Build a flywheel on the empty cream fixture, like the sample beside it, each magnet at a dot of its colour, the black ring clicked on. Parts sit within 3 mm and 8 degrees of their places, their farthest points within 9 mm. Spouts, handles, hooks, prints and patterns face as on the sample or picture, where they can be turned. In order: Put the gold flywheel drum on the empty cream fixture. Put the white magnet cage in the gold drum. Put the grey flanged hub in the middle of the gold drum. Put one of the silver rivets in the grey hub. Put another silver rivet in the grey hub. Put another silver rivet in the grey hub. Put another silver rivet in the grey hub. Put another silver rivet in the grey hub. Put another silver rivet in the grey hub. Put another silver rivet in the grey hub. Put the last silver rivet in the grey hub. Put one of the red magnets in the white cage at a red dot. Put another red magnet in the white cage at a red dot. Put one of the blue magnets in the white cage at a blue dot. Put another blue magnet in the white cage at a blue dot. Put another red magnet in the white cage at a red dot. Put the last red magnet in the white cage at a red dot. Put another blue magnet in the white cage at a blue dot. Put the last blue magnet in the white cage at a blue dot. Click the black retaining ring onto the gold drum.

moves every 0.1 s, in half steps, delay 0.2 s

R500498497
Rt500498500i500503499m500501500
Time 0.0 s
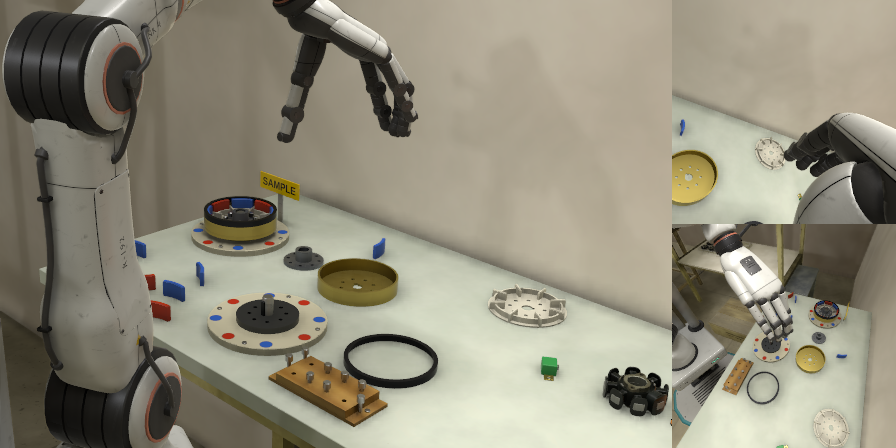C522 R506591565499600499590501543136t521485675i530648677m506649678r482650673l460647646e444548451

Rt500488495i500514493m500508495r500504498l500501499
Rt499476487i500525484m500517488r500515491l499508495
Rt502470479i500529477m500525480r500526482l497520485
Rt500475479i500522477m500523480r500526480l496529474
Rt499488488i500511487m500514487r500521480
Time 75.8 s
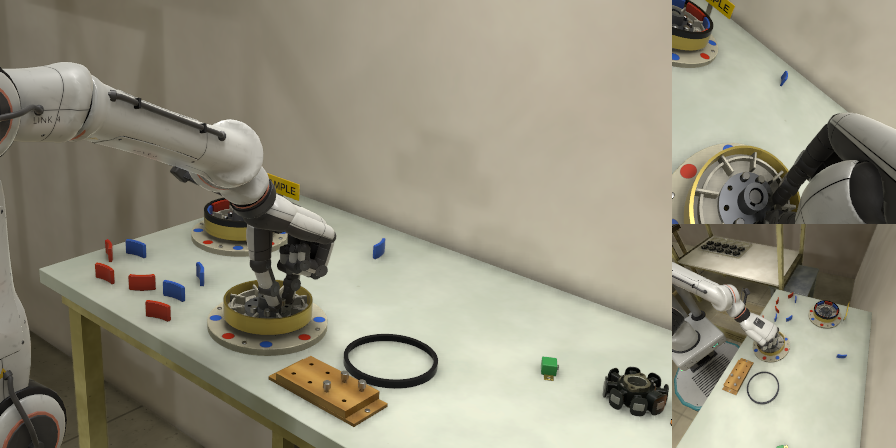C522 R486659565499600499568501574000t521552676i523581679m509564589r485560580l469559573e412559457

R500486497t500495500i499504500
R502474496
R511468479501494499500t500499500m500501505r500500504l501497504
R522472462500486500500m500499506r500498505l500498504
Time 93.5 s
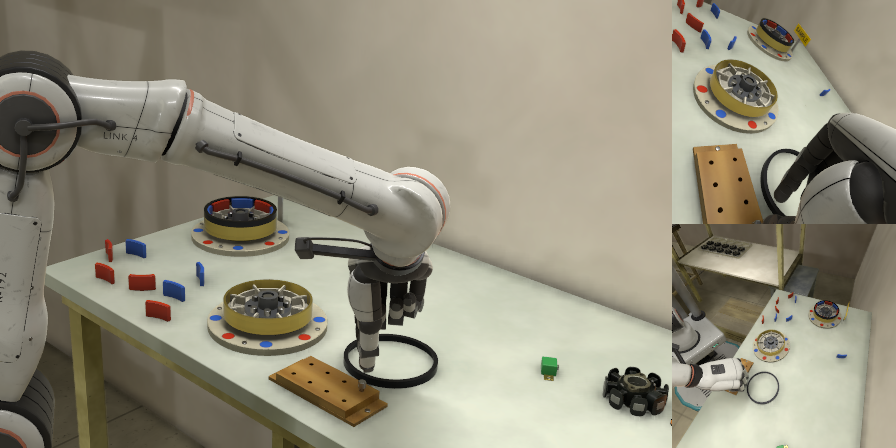C522 R518657520499600502497498600005t521547677i522586678m509561605r486557594l470556584e429560463

hold
R499502499499500499500
hold
hold
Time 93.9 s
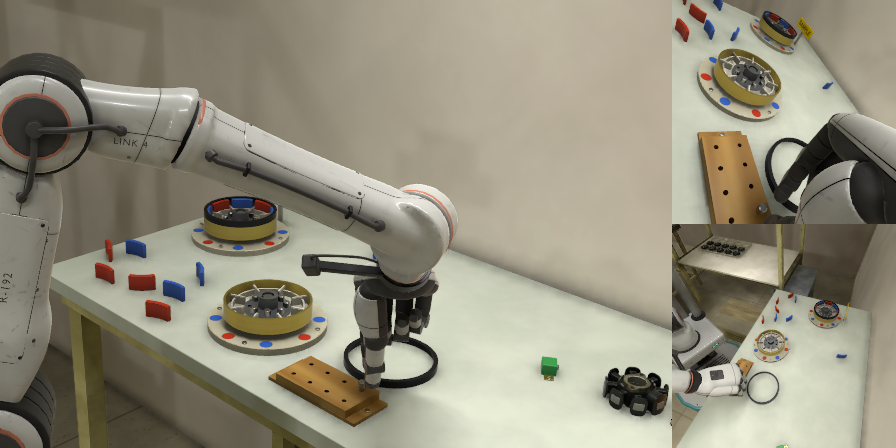C522 R519660518499600501497499600005t521547677i522586678m509561605r486557594l470556584e431561463

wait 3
R497498500
hold
R499498499
hold
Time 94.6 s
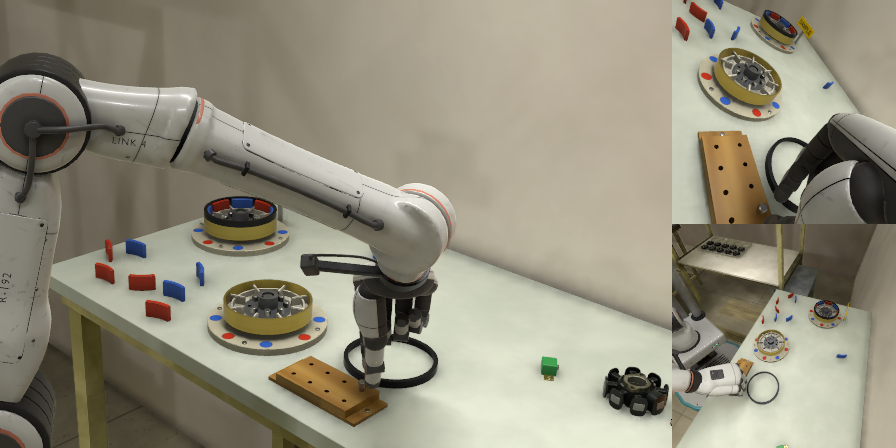C522 R519660518499600500497500600005t521547677i522586678m509561605r486557594l470556584e431560463

hold
R493502498
R485508498
R485514498
R490518498t500504500i500497500
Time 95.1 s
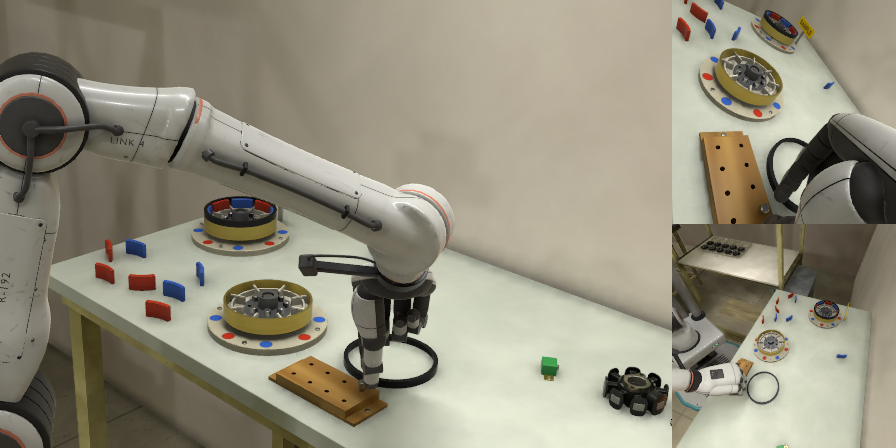C522 R518661518499600500497500600005t521547677i522586678m509561605r486557594l470556584e430560463

R496518498t500506500i500495500
R499514499t500506500i500495500
Rt500506500i500495500
R499502499t500502499i500497499
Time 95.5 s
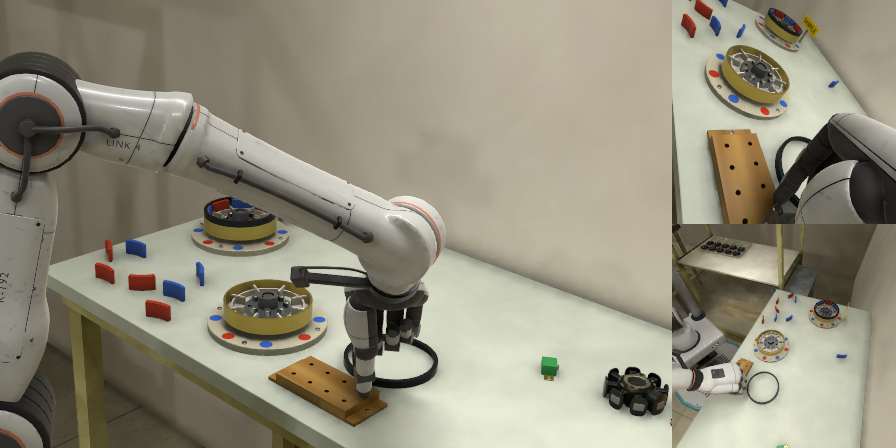C522 R516665517499600500497500600000t521551677i522582678m509561605r486557594l470556584e430560463

Rt501507497i501493497m500500498r500500498l500500499
Rt501511496i502489496m500500495r500500496l501500496
Rt501513496i502488496r500500496
Rm500500495r500500496l501501496
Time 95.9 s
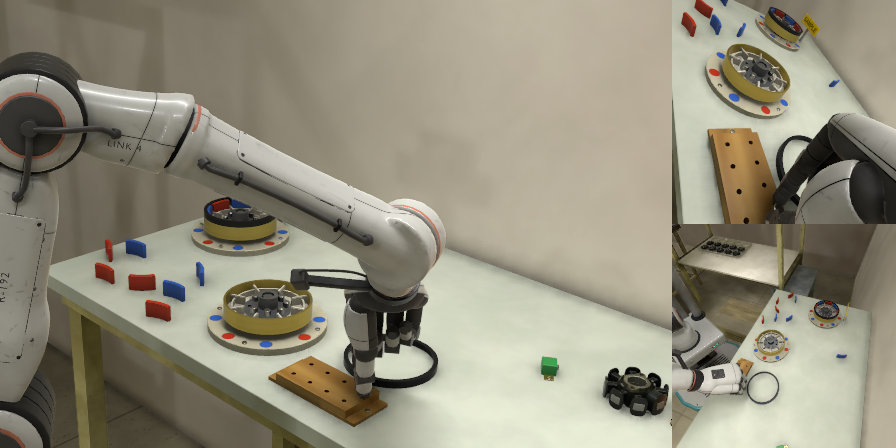C522 R516665517499600500497500600000t521553676i523580678m509562603r486557592l470556583e430560463

R499498499m500500496r500500496l501501496
R499484499m500500496r500500496
R499466501t502512496m500500496r500501496l500501497
R491450511m500500496r499501496l500501497
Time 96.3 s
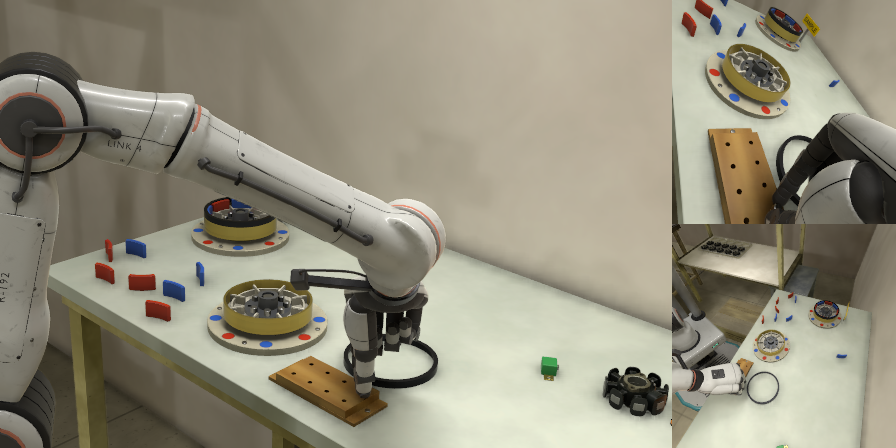C522 R516665517499600500497500600000t521553676i523580678m509562598r486557587l470557578e430560463

R480444523m500500496r499501496l500501497
R463446540m500500496r499501497l500501497
R450452558m500501496r500502497
R442466570
